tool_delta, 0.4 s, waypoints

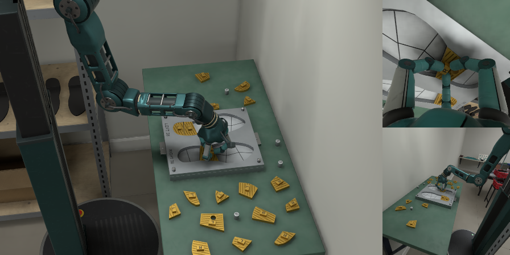R 69 1307 1205, -3 100 0, -99 -3 -14, 17, tips 0 -14 136, 15 9 136, -17 10 136. Base. Camera 1339, 0 70 71, 100 0 0

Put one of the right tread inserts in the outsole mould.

R500501497500500500510t500492500i506503500m494503500
